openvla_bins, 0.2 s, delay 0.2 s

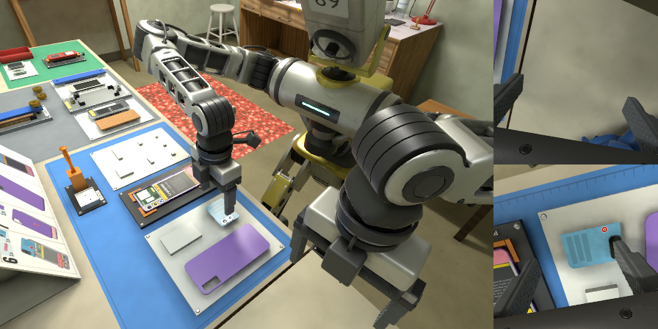R -66 71 642, -4 74 67, 64 53 -55, 81. L 113 149 361, -4 75 66, 73 47 -49, 110. Base. Camera 523, 4 -75 -66

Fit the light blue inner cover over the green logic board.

129 131 128 128 128 128 187 128 128 128 128 128 128 255 128 128 128
